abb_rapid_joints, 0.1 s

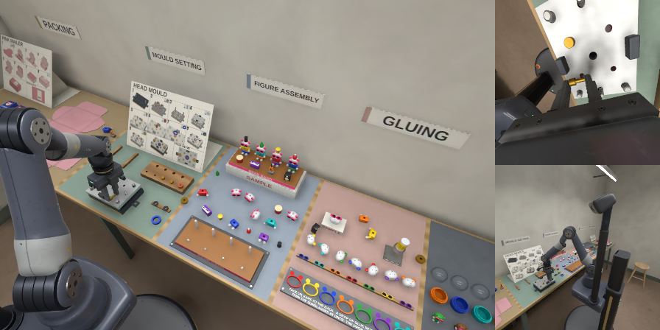R joints -29 39 94 6 56 -62, 396 209 872, -18 0 -98, 98 -5 -18, 30. Torso joints 491. Base. Camera 48 -525 1736, 61 29 -74, 43 -90 0
MoveAbsJ [-28.9,39.4,94.4,6.4,55.5,-62.4], vmax, fine, tool0;
g_MoveTo 29.9;
Set_torso [491.1];
Set_base [0.0,0.0,0.0];

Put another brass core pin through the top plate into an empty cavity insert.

MoveAbsJ [-28.9,39.0,94.4,6.4,55.9,-62.3], vmax, fine, tool0;
g_MoveTo 1.4;
